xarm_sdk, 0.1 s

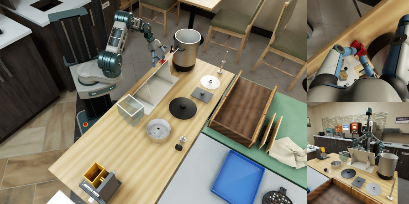R -17 564 830, 36 34 -87, 65 58 50, 18, tips 0 -18 157, 124 0 138, 0 18 157, -124 0 138. Base. Camera 1098 -48 1862, -56 28 -78, 43 90 1
arm.set_servo_cartesian([-17.4, 564.3, 830.3, 150.0, -0.6, 132.2])
arm.set_gripper_position(93)
arm.move_thumb(0.0, -18.3, 157.3)
arm.move_index(123.8, 0.0, 138.3)
arm.move_middle(0.0, 18.3, 157.5)
arm.move_ring(-123.9, 0.0, 137.9)
base.move(0.0, 0.0, 0.0)

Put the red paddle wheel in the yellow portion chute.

arm.set_servo_cartesian([-13.2, 568.5, 820.1, 150.0, -0.8, 132.3])
arm.move_thumb(0.0, -18.5, 157.4)
arm.move_index(124.5, 0.0, 138.4)
arm.move_middle(0.0, 18.2, 157.8)
arm.move_ring(-124.4, 0.0, 137.6)
